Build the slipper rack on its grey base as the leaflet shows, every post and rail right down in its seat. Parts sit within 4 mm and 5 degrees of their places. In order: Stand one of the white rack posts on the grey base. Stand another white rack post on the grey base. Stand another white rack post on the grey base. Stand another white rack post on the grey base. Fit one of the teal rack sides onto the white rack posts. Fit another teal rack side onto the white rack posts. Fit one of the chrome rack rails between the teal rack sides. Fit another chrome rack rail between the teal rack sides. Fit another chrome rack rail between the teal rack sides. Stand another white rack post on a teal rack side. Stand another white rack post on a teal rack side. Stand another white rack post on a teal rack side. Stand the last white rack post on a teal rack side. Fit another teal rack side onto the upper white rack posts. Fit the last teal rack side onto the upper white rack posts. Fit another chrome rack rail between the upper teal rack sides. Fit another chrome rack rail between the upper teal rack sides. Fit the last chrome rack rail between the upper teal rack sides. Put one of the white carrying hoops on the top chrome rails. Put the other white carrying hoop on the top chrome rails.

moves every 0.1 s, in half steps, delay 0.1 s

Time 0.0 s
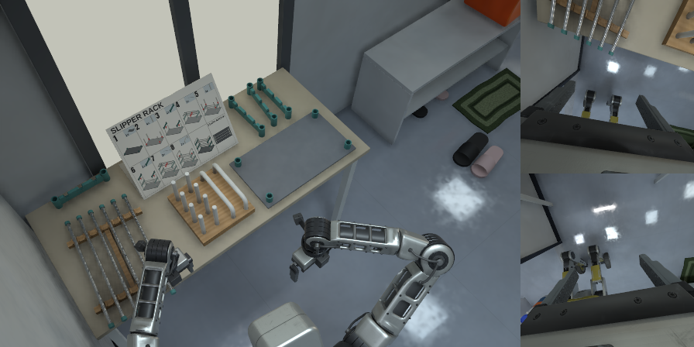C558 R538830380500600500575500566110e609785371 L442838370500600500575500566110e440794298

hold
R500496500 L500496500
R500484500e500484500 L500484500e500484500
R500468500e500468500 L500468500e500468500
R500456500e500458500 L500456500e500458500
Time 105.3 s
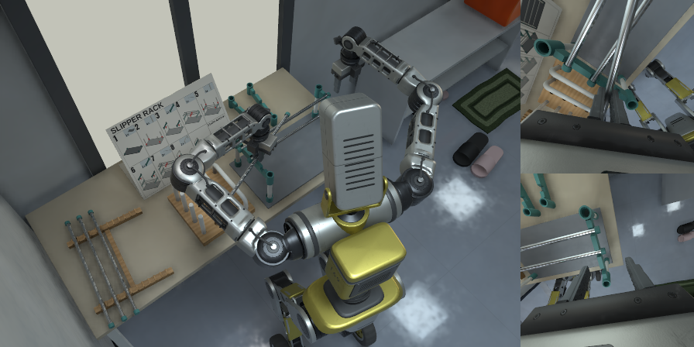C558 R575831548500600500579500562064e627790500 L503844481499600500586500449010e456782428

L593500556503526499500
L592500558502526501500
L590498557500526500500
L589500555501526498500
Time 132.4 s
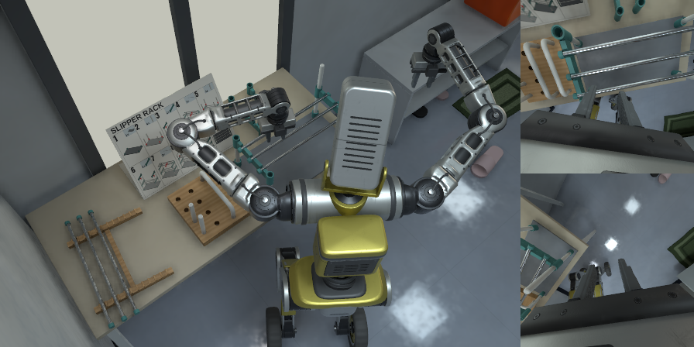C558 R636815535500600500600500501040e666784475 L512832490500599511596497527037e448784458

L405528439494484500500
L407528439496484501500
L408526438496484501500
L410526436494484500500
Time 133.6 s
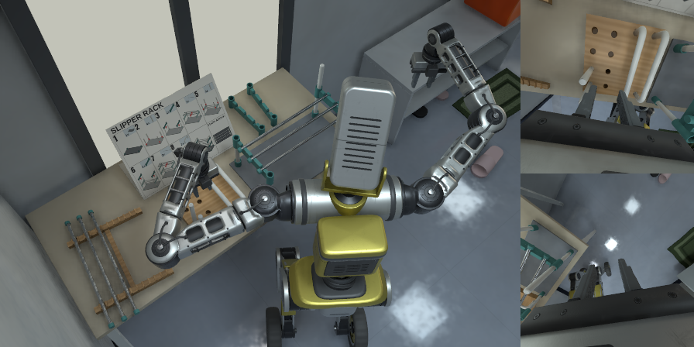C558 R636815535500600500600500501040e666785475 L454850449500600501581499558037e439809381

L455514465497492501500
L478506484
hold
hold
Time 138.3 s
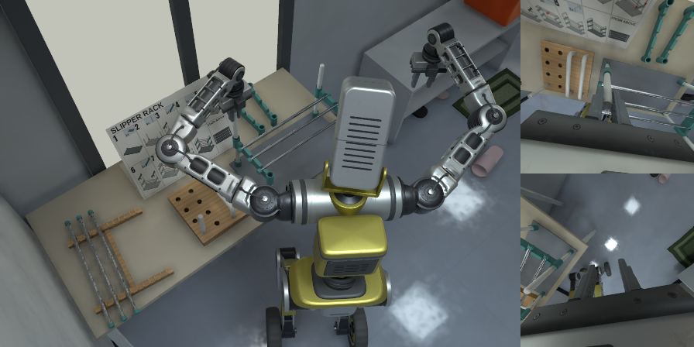C558 R636815535500600500600500501040e666784475 L481822504499600501578500562014e441790449

L500528500
L500530500
L500528500
hold
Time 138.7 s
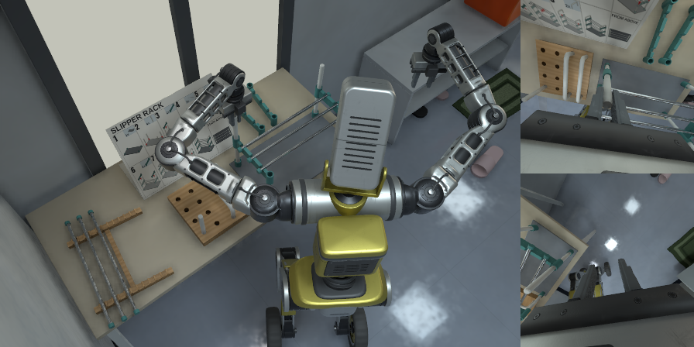C558 R636815535500600500600500501040e666784475 L481828504499600501578500562014e440792448

L500506500
hold
hold
hold
L500500500
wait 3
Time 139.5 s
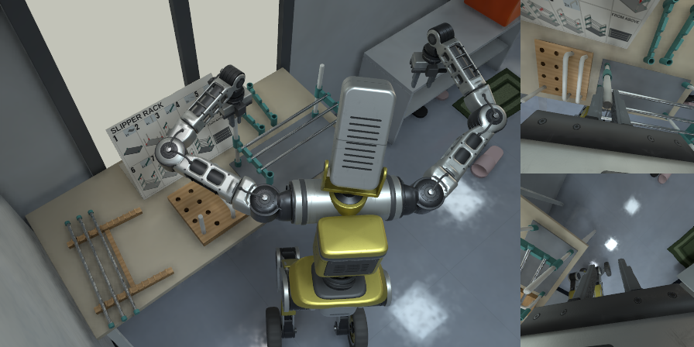C558 R636815535500600500600500501040e666785475 L481829504500600501578500562014e440792448

L499502502500500500523
hold
L500500500
hold
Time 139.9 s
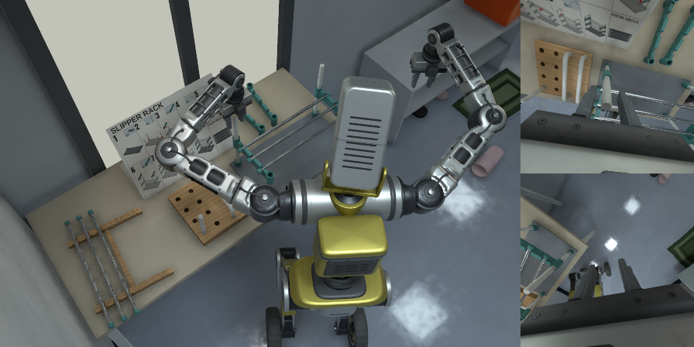C558 R636815535500600500600500501040e666785475 L481829505500600501578500562037e440792448

L500490500
L500470500
L501452498500502500500
L506444496500508500500
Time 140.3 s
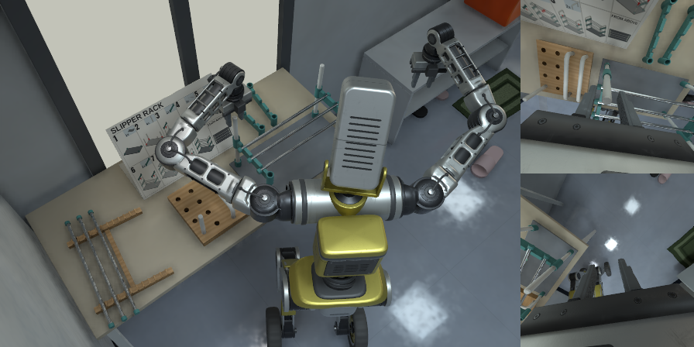C558 R636815535500600500600500501040e666784475 L481826504500600501578500562037e440792448

L511452493500514500500e509470505
L518472491500518500500e506470500
L524490487500522500500
L529498485498528499500
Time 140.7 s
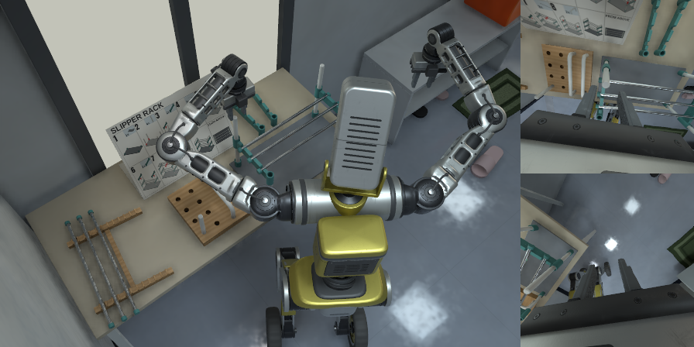C558 R636815535500600500600500501040e666784475 L484816503500600501585500553037e442786449

L531500483500532500500
L529504485500528500500
L527518484500526500500
L529544485498530499500
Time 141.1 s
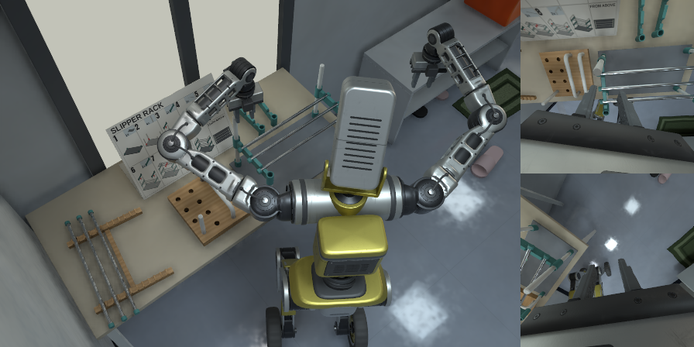C558 R636815535500600500600500501040e666784475 L490817499500600501594500534037e442786450

L533566484498534499500
L534576482500534500500
L534578482500534500500
L534578482500534500500
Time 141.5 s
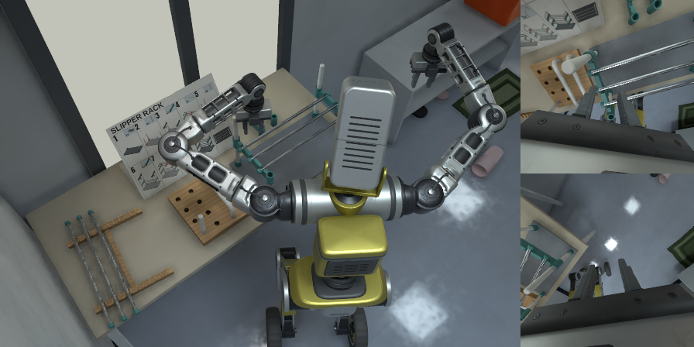C558 R636815535500600500600500501040e666784475 L496829496500600500599500513037e442790451

L531574483501532498500
L524560485501526498500e502516505
L516540491498518499500
L510516497
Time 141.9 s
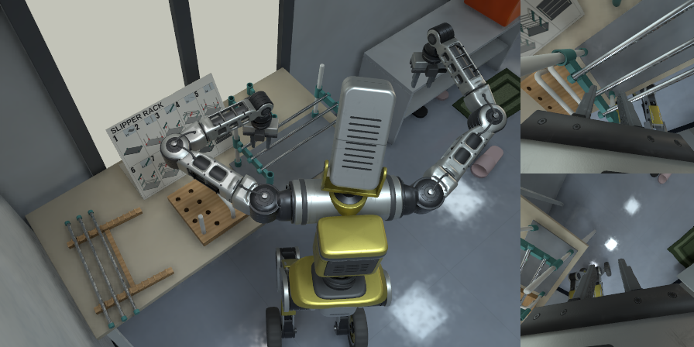C558 R636815535500600500600500501040e666785475 L502844493500600500600500490037e442796453

L503504499
hold
hold
B500500502
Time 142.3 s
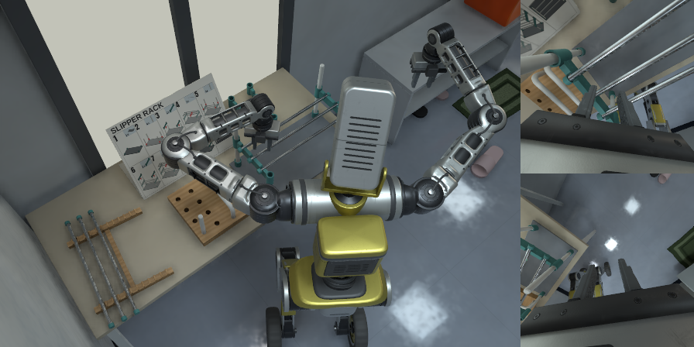C558 R636815535500600500600500501040e666785475 L503846492500600500599500487037e443796453

B501500508
B502500519
B503500531
R497500501 B503500542
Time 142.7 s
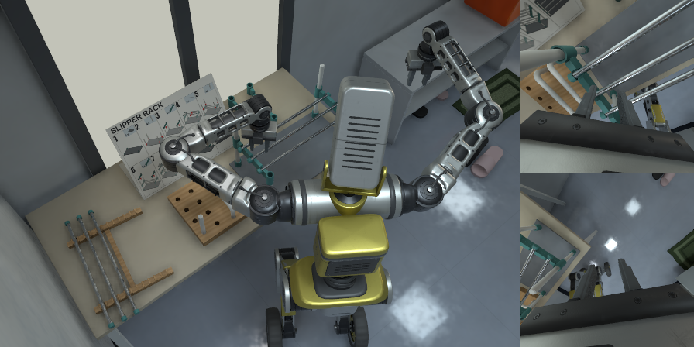C558 R633815538500600500600500504040e664785478 L501846491500600500599500489037e442796451

B504500551
R497500501 L498500499 B505500559
B506501567
B507501573
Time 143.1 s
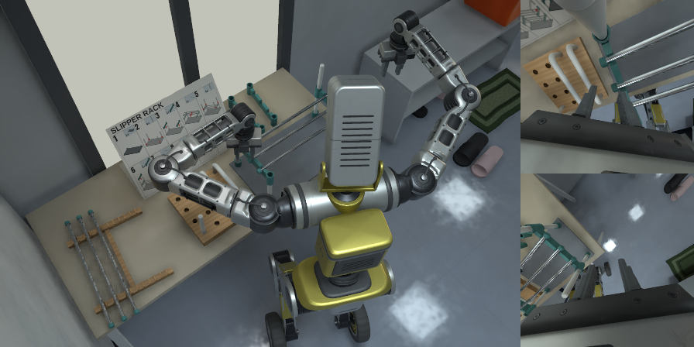C558 R612815548500600500598500518040e652784494 L489846483500600500600500504037e436796434

R498500499 B507500577
B507500579
L501500498 B507501579
B507501578
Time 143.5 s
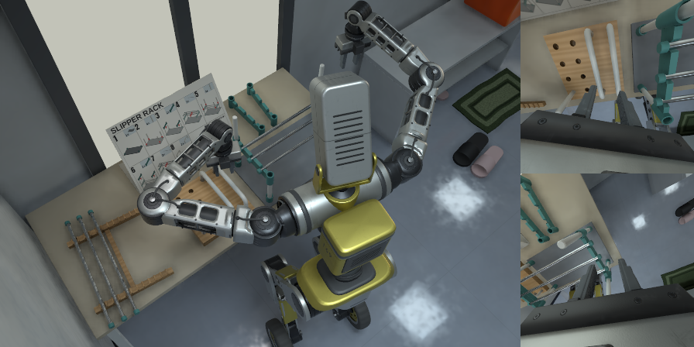C558 R578815559500600499592500540040e629785515 L473846467500600500596500526037e432796408

B506500576
B506500572
B506500566
B505501558
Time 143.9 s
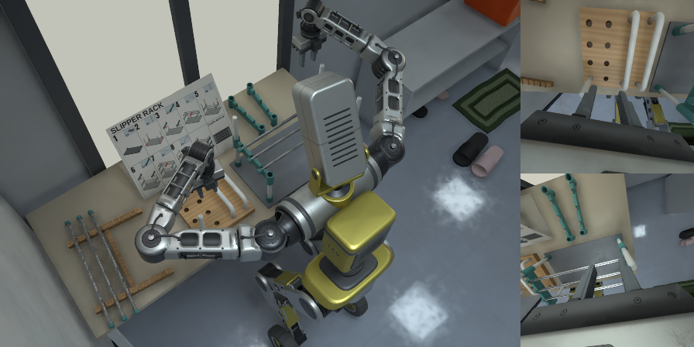C558 R542815561500600500580500560040e602785530 L461846448500600500588500548037e434796381

L499500502 B504501549
R503498499 B503500539
B502500529
L501500503 B502500518
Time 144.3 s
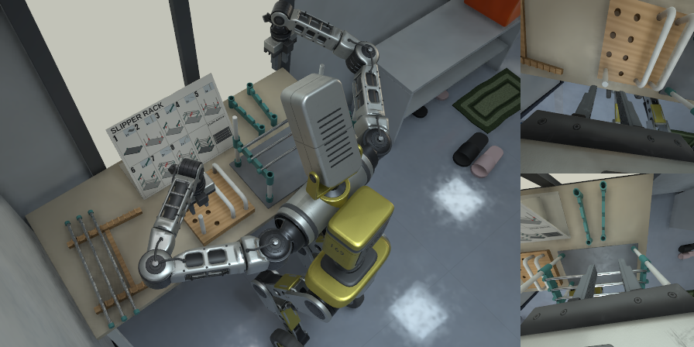C558 R516815558500600500569500572040e582784536 L454846433500600500579500561037e439796364

R502500501
L501500503
hold
hold
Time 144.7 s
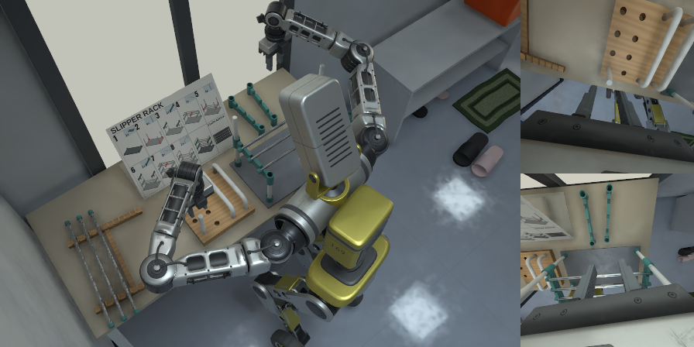C558 R514815557500600500568500573040e578785537 L454846431500600500578500563037e440796361

R500500500
hold
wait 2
R487524500500502500500 L501514503
R474552501500504500500 L501528504500502500500
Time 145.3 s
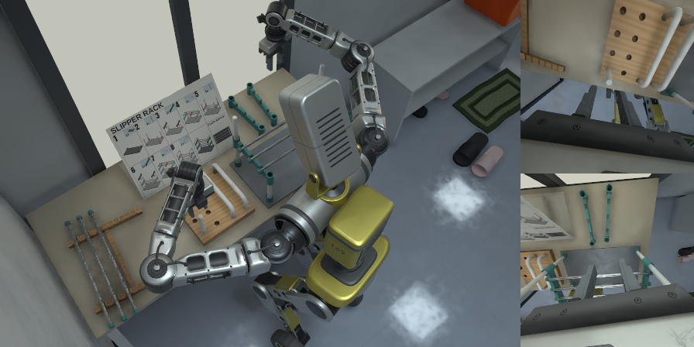C558 R514815557500600500568500573040e578785537 L454846431500600500578500563037e440796361

R463578504500504500500 L501534504
R456590504500504500500 L501528504
R454598503500506500500 L501516503
R452598504502506501500
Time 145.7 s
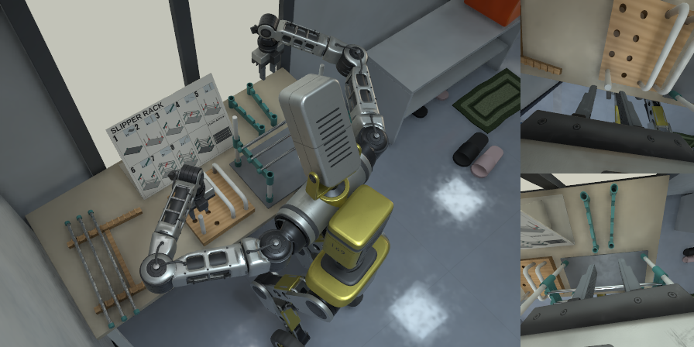C558 R506830558500600499570500572040e574790538 L454852432500600500578500562037e440798362

R452598504502506501500e457532495
R452598504499506502500e454532492
R453598502499506502500
R454594503502506501500
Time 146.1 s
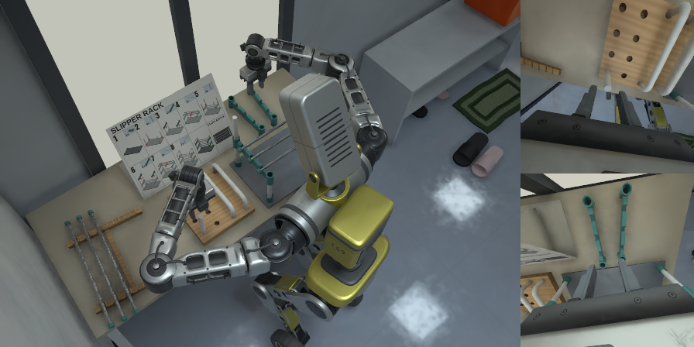C558 R496851559500600500573500568040e564798537 L454853432500600500578500562037e440799362

R461576503502506501500
R471556503
R485530501
hold
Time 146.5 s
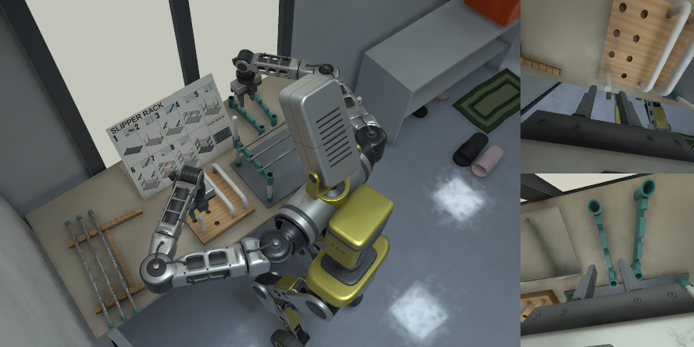C558 R488868559501600500576500565040e555806533 L454853432500600500578500562037e440799362

hold
hold
L502516501
L502534501
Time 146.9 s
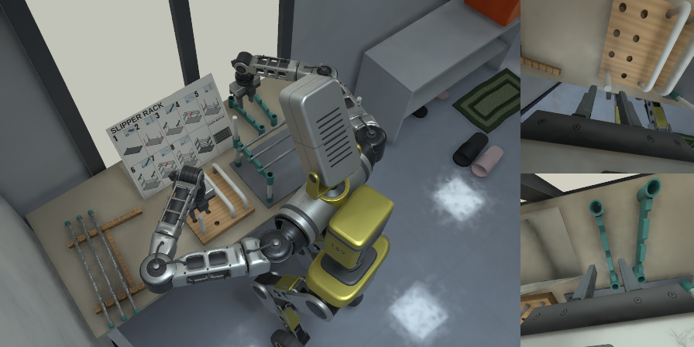C558 R487869559500600500576500565040e554807533 L454853432500600500578500562037e440799362

L502546501
L501550498501500503500
L500544500
L500532500
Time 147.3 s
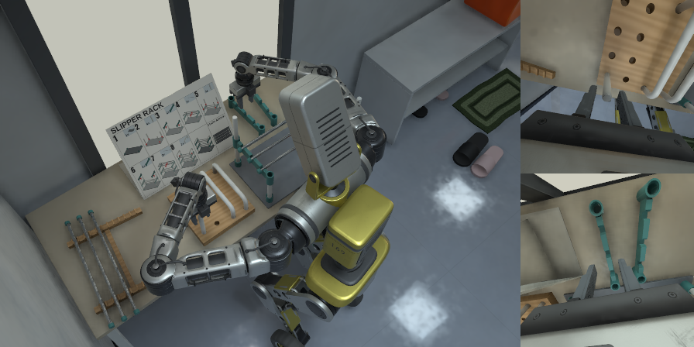C558 R487869559500600500576500565040e554807533 L455862432500600500578500562037e440802362

L500516500
L500506500
hold
L500500500500500500462
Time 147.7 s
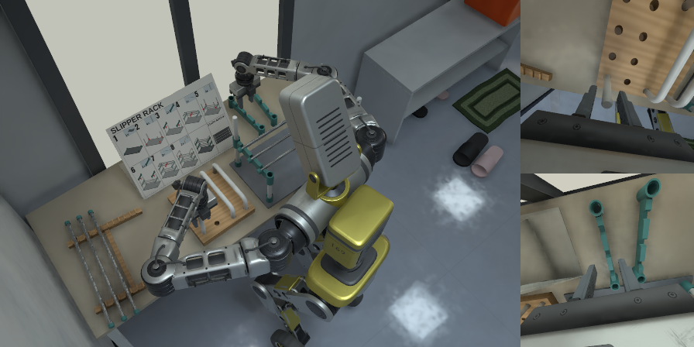C558 R487869559500600500576500565040e554807533 L455866432499600500578500562037e440804362

hold
hold
hold
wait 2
L500472500
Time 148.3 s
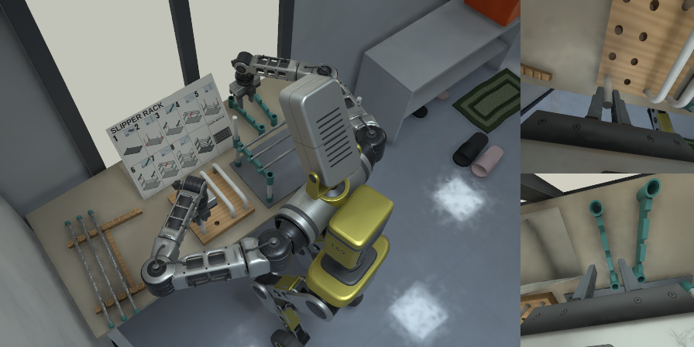C558 R487869559500600500576500565040e554807533 L455866432499600500578500562014e440804362

L502442501
Re500498500 L514422509e498464512
L531418520
L554424534
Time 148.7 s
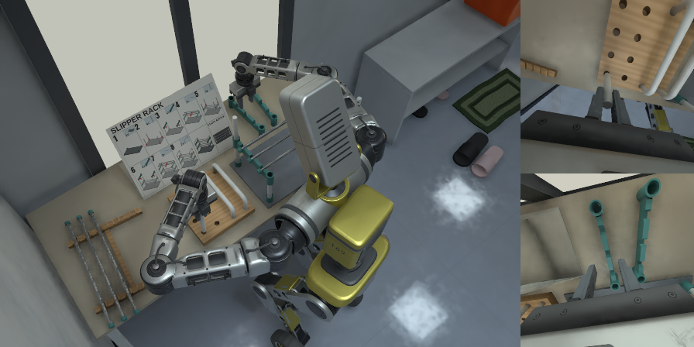C558 R487869559500600500576500565040e554807533 L456856433499600501578500562014e440800363

L571434544
L578442549
L580444550
L582444550e512452591
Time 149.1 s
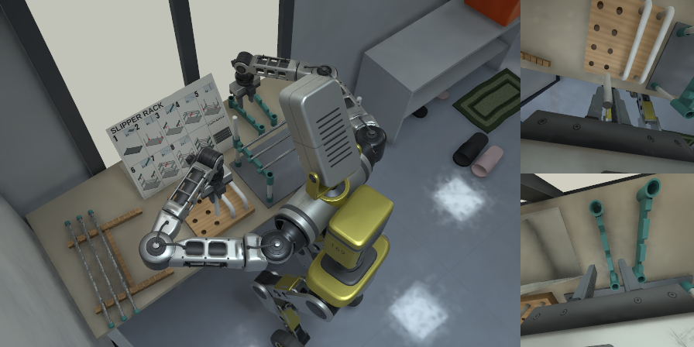C558 R487869559500600500576500565040e554807533 L467843440499600500578501562014e438792377

L581444552501500498500
L581444552
L582444550
L582446550
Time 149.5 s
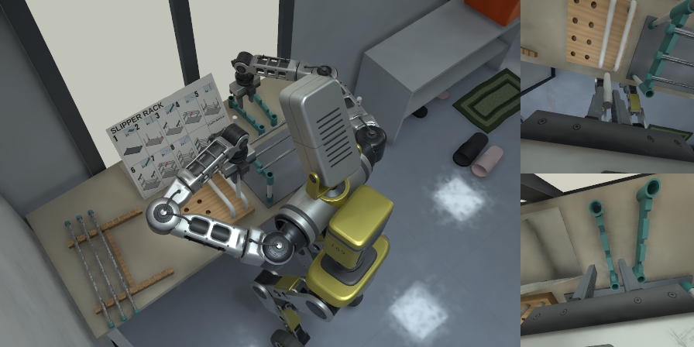C558 R487869559500600500576500565040e554807533 L487829452499600500578500562014e442783397

L580448550
L573454547
L564464540
L543492528
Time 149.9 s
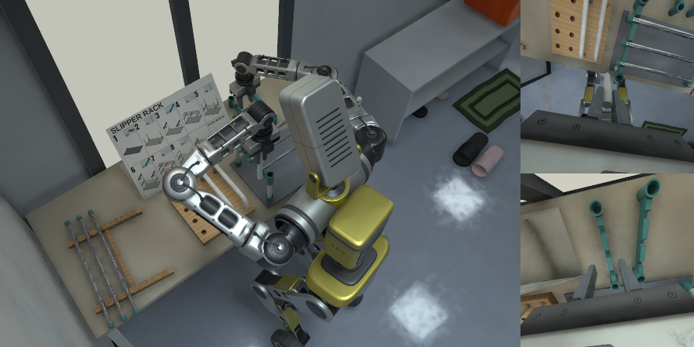C558 R487869559500600500576500565040e554807533 L504818463499600500578500562014e452774414

L523514514
L507516505
hold
L500502500
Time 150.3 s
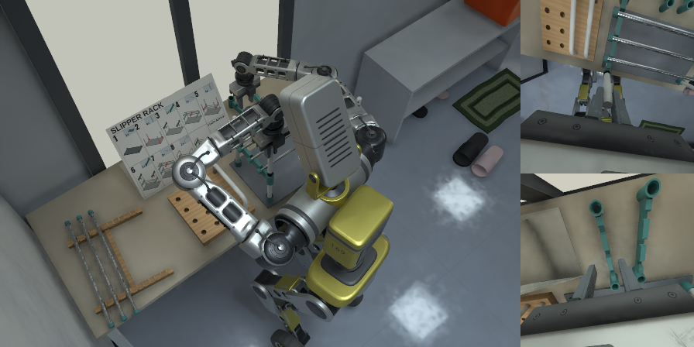C558 R487869559500600500576500565040e554807533 L510818467500600500578500562014e457773420

hold
hold
L500508500
L497516501
L497520501
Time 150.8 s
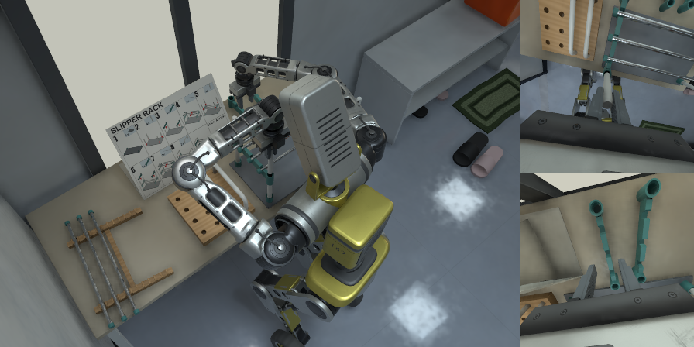C558 R487869559500600500576500565040e554807533 L510820467500600500578500562014e456773420

L500522500502500501500e497502497
L500526500
L500528500
L500530500
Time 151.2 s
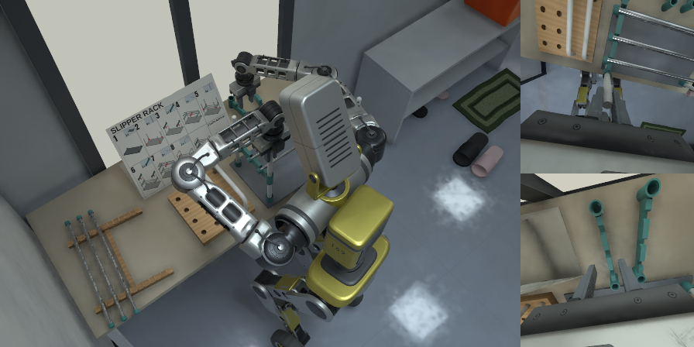C558 R487869559500600500576500565040e554807533 L510824467499600501578500562014e456775420

L500530500
L500518500
L500506500
hold
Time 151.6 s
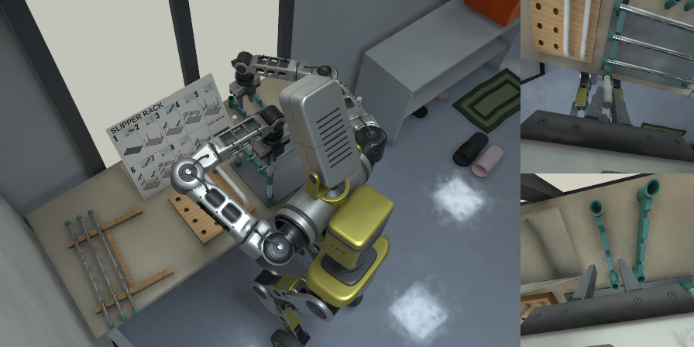C558 R487869559500600500576500565040e554807533 L510829467499600501578500562014e455777420

hold
L500500500
hold
hold
hold
L500500500
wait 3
R499524502500500500492 L500500500500500500523
R499552502
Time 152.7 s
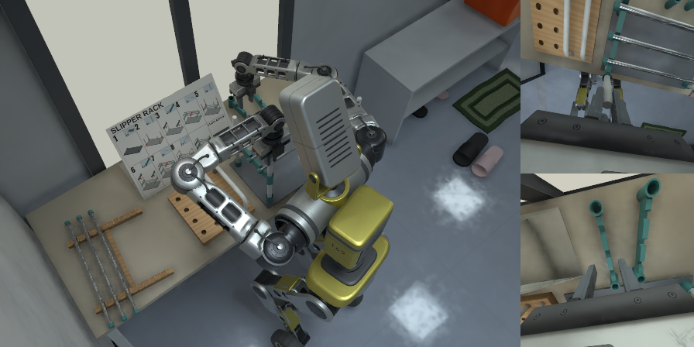C558 R487869559500600500576500565040e554807533 L510829467499600501578500562014e455777420

R500578500
R500584500
R500572500
R499550502
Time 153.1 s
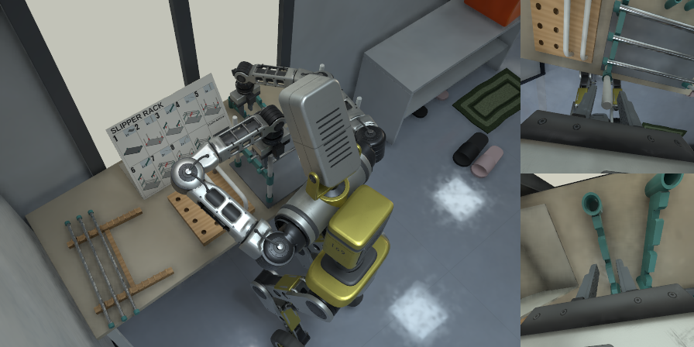C558 R487883559500600500576500565032e552814531 L510829467499600501578500562037e455777420

R499526502
hold
hold
R500500500500502500468
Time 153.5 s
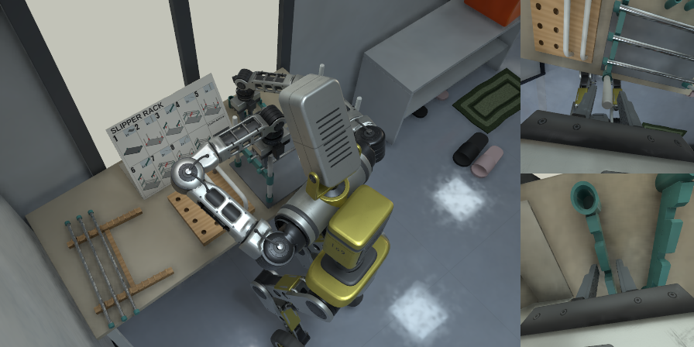C558 R487890560500600500576500565032e550818530 L510829467499600501578500562037e455777420

R500500500
hold
hold
hold
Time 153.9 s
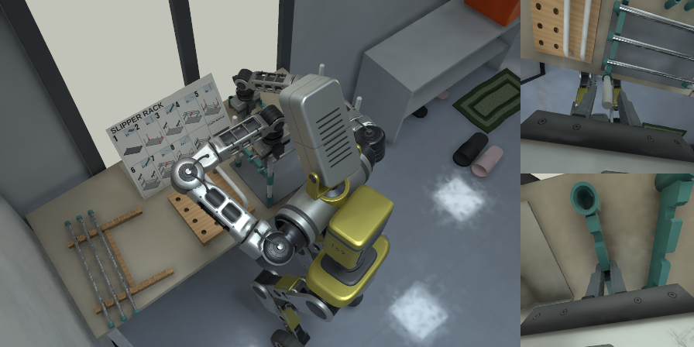C558 R487890559500600500576500565012e550818530 L510829467499600501578500562037e455777420

hold
R501472498 L500476500
R500442494 L497452497500500500492
R503416480e529452521 L487444489
R504406463e535446521 L472452477502500501500
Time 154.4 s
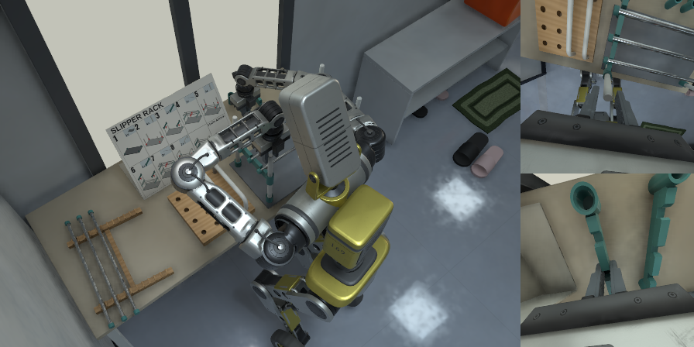C558 R487882558500600500576500565012e552815531 L510822466499600501578500562029e456775419

R506400453 L451476459504498501500
R506400447 L433502444506498502500
R509402446 L425524437508498503500
R509404446 L426534433508498503500
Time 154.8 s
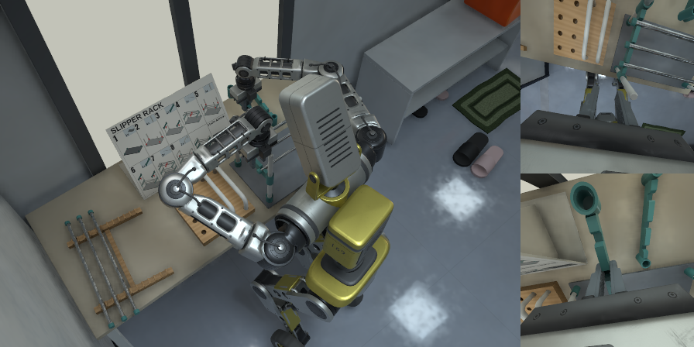C558 R489861548500600500576500565012e559804535 L498819457498600505578498563029e449774408

R508406441498502499500e512454502 L427538432506498502500
R508410435 L427540432506498502500
R510418425 L427540432508498503500
R509428416 L429540430507496505500e496538373
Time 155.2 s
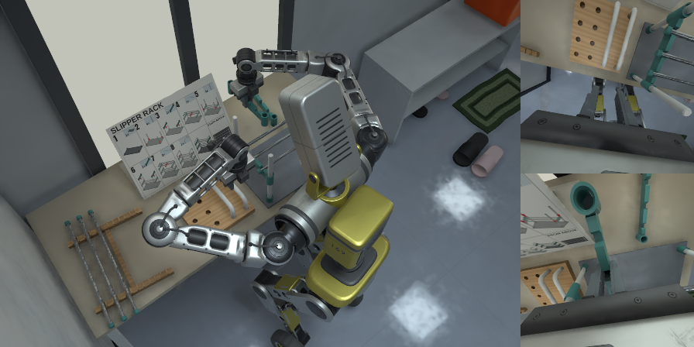C558 R490842535500600500577500564012e562795536 L482827443497599510577496564029e440784384

R510432412500502500500 L430540428505496504500
R511434410 L432540429506498502500
R511436410 L432540427508498503500
R511436410 L432540427508498503500
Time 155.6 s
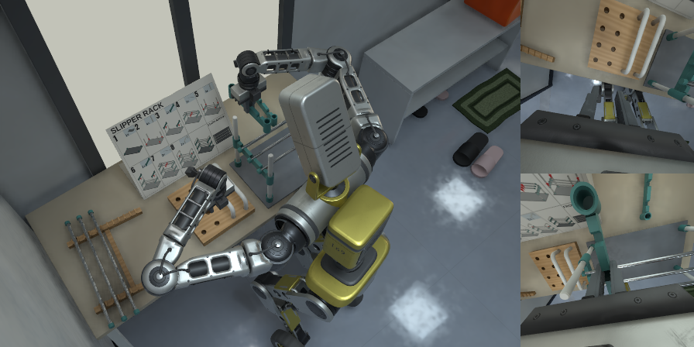C558 R493827517499600501577500563012e561789535 L467836428495599516576493565029e442793357

R511436408498502499500e482446479 L433540425507498505500
R511442408e483438475 L436540424505496504500
R511450408e480448474 L438540423506496502500
R509464414 L436540424508498503500
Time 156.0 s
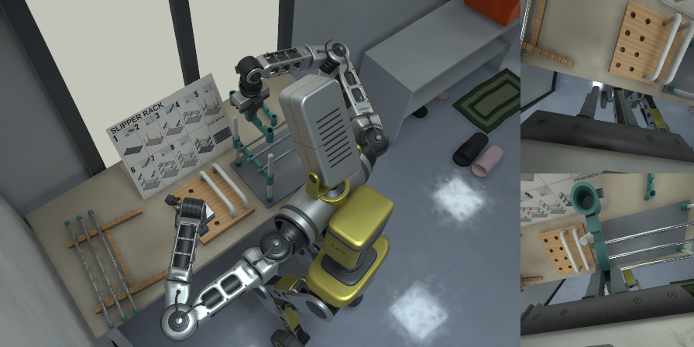C558 R495815500500600500578500562012e558778531 L455844414493598520575492566029e455800331

R507490439 L438540423508498503500
R504512465 L439538421508498503500
R502516488 L441540422507498505500e566502458
R501508498500502500500 L441542420507498505500e558504468
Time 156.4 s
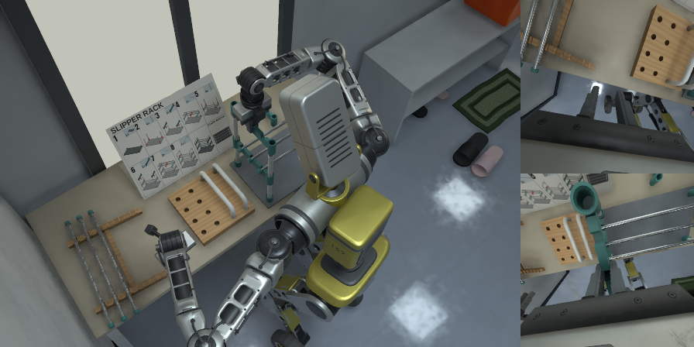C558 R496813486500600500578500563012e553774527 L439853395491596526574489567029e473801316

R500500500 L444540419508496503500e549502477
R500498500500500500500 L444540419506496502500e536500481
L446542419506498502500e527500488
L449540423507498505500e519502490
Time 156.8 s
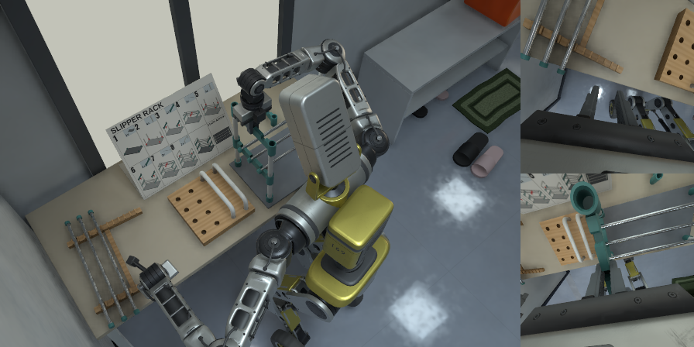C558 R496813486500600500578500562012e553774527 L427862378489594531572486568029e484801310

L458532434505498504500e510502495
L471522451e503502497
L484512473502500501500
L494504492
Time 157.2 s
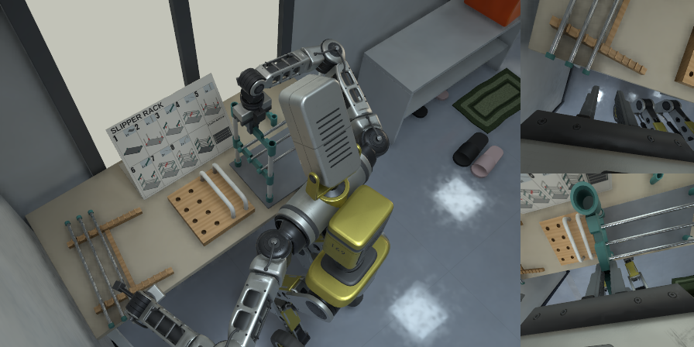C558 R496813486500600500578500562012e553774527 L419869365487593534572485568029e486802309

hold
hold
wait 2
R498510499
R496518501
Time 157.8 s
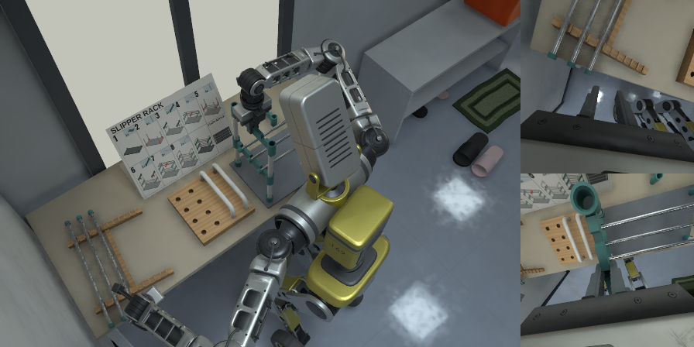C558 R496813486500600500578500562012e553774527 L419869365487593535572485568029e486802309

R497522501
R500522500
R500526500
R500528500
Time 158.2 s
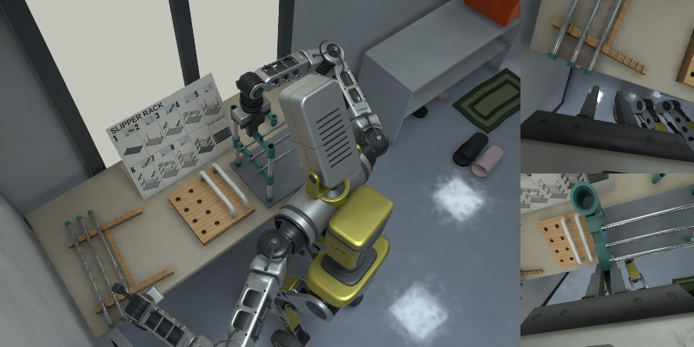C558 R496817486500600500578500562012e553776528 L419869365487593535572485568029e486802309

R500518500
hold
hold
R500500500
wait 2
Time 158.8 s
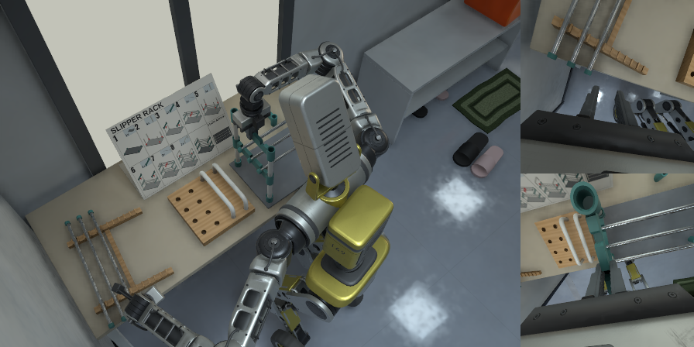C558 R496821486500600500578500562012e553778528 L419869365487593535572485568029e486802309

hold
R500500500500500500526
hold
hold
hold
